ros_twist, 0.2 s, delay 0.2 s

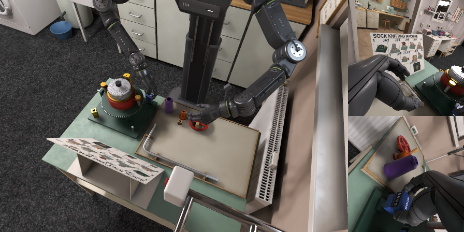R 418 -131 90, 33 -1 -94, 24 97 7, 32, tips 13 16 104, 20 60 105, 5 62 105, -8 35 47, -18 35 42. L 551 148 284, -29 -77 -57, -94 35 1, 46, tips 13 -10 105, 20 -69 105, 5 -68 106, -8 -34 55, -18 -33 50. Base. Camera 1046 237 981, -52 -18 -83, -38 92 4

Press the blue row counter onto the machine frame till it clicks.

right_twist: {linear: {x: -0.003, y: 0.007, z: -0.015}, angular: {x: -0.10, y: -0.02, z: 0.21}}
right_gripper: {position: 0.018}
right_thumb: {thumb_x: 0.000, thumb_y: 0.000, thumb_z: 0.000}
right_index: {index_x: 0.000, index_y: 0.000, index_z: 0.000}
right_middle: {middle_x: 0.000, middle_y: 0.000, middle_z: 0.000}
right_ring: {ring_x: 0.000, ring_y: 0.000, ring_z: 0.000}
right_little: {little_x: 0.000, little_y: 0.000, little_z: 0.000}
left_twist: {linear: {x: 0.000, y: 0.000, z: 0.000}, angular: {x: 0.00, y: 0.00, z: 0.00}}
left_gripper: {position: 0.046}
left_thumb: {thumb_x: 0.000, thumb_y: 0.000, thumb_z: 0.000}
left_index: {index_x: 0.000, index_y: 0.000, index_z: 0.000}
left_middle: {middle_x: 0.000, middle_y: 0.000, middle_z: 0.000}
left_ring: {ring_x: 0.000, ring_y: 0.000, ring_z: 0.000}
left_little: {little_x: 0.000, little_y: 0.000, little_z: 0.000}
cmd_vel: {linear: {x: 0.000, y: 0.000}, angular: {z: 0.00}}
